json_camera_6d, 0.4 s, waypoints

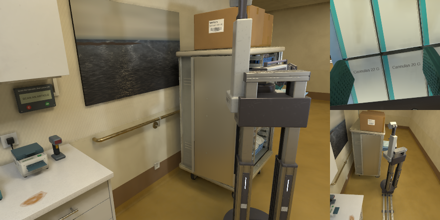R 928 -177 1669, -28 80 54, 68 -23 69, 94. Base. Camera 641, -4 -96 -27
{"arm": {"position": [0.928, -0.177, 1.669], "rotation": [-0.673, -0.561, 0.482, 0.685, -0.226, 0.693], "gripper": 0.094}, "base": [0.000, 0.000, 0.000]}

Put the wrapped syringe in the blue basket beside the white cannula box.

{"done": true}
